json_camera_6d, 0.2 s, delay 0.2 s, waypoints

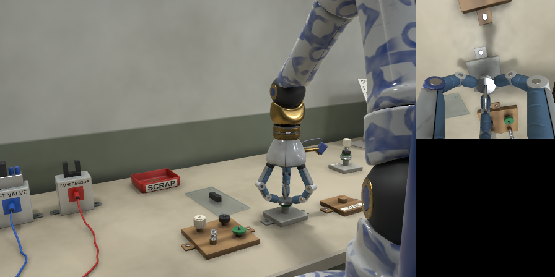R 177 142 847, 3 97 23, -24 23 -94, 34, tips 0 -25 132, 23 11 132, -21 12 133. Base. Camera 379, -3 -97 -23
{"arm": {"position": [0.177, 0.142, 0.847], "rotation": [0.970, 0.030, -0.239, -0.240, 0.228, -0.944], "gripper": 0.034, "thumb": [0.000, -0.025, 0.132], "index": [0.023, 0.011, 0.132], "middle": [-0.021, 0.012, 0.133]}, "base": [0.000, 0.000, 0.000]}

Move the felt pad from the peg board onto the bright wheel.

{"arm": {"position": [0.176, 0.109, 0.839], "rotation": [0.970, 0.030, -0.239, -0.240, 0.228, -0.944], "gripper": 0.036, "thumb": [0.000, -0.026, 0.132], "index": [0.022, 0.013, 0.132], "middle": [-0.023, 0.013, 0.133]}, "base": [0.000, 0.001, 0.000]}
